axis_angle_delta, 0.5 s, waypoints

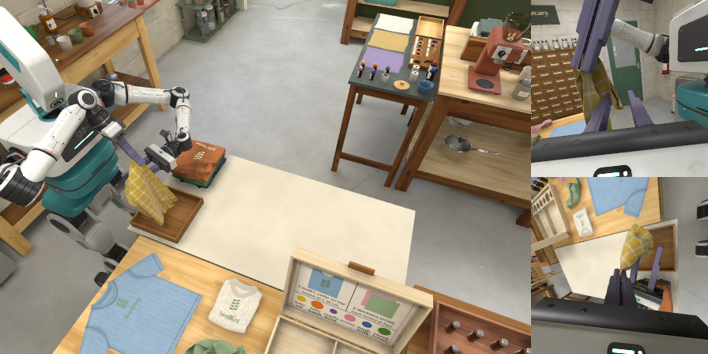R 411 -21 1170, 48 3 -88, -82 36 -44, 2. L 361 -55 1088, -31 -95 0, -95 31 0, 39. Base. Camera 1103 -588 2018, -24 60 -76, 93 37 0

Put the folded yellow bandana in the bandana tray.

right position: 0.0 0.0 0.0; gripper: 0.2
left position: -0.3 -1.2 0.0; rotation: 0.00 0.01 1.00 29.7
